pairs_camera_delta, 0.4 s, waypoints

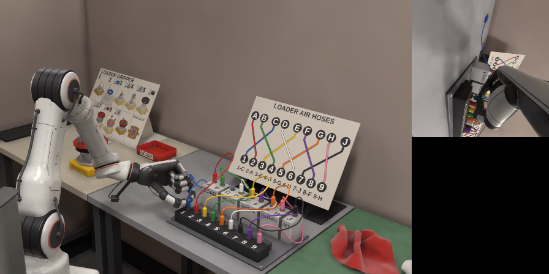R -49 211 1691, 76 57 -32, 57 -33 75, 0, tips 24 53 154, 26 80 156, 9 64 89, -15 61 79, -31 60 72. Base. Camera 890, 2 -93 -36

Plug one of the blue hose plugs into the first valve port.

position x=-1 y=+13 z=+2 rotation rx=-0.1 ry=+0.1 rz=-0.1 grip=+1 thumb thumb_x=+4 thumb_y=+25 thumb_z=-14 index index_x=+5 index_y=-23 index_z=-14 middle middle_x=+0 middle_y=+0 middle_z=-1 ring ring_x=+0 ring_y=+0 ring_z=+0 little little_x=+1 little_y=+0 little_z=+0 | base forward=+0 left=+0 turn_left=+0.0
